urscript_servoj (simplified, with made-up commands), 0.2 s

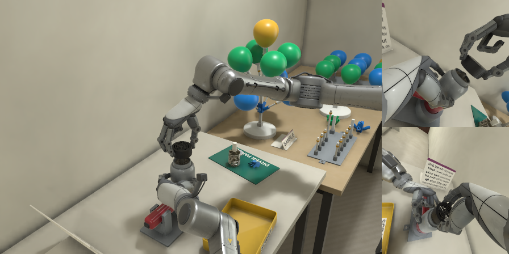R joints 73 29 -50 93 70 -74 13, 689 58 232, 0 -1 -100, 51 86 -1, 49, tips 13 18 134, 27 83 135, 7 84 135, -11 46 60. L joints 24 35 -38 110 9 -34 114, 683 76 138, 32 -90 -31, -94 -34 1, 42, tips 12 -12 134, 17 -91 136, 7 -48 68, -11 -47 60. Torso joints 691. Base. Camera 158 702 735, 54 -70 -46, -80 -59 -4
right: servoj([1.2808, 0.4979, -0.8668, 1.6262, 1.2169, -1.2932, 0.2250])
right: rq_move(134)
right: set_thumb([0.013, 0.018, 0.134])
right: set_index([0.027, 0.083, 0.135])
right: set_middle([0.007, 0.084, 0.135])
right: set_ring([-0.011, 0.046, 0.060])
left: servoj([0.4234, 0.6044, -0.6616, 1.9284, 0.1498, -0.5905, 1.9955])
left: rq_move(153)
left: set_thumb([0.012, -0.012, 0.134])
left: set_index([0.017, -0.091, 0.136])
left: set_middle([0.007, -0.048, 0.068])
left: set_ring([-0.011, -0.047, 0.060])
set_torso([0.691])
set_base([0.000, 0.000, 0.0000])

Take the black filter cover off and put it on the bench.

right: servoj([1.2975, 0.5210, -0.8419, 1.5814, 1.2618, -1.3017, 0.1657])
right: rq_move(170)
right: set_thumb([0.018, 0.061, 0.120])
right: set_index([0.024, 0.061, 0.130])
right: set_middle([0.006, 0.062, 0.128])
right: set_ring([-0.011, 0.045, 0.061])
left: servoj([0.4219, 0.6012, -0.6635, 1.9255, 0.1444, -0.5899, 1.9917])
left: rq_move(191)
left: set_thumb([0.016, -0.054, 0.123])
left: set_index([0.021, -0.048, 0.125])
left: set_middle([0.007, -0.048, 0.067])
set_base([0.000, 0.000, -0.0002])
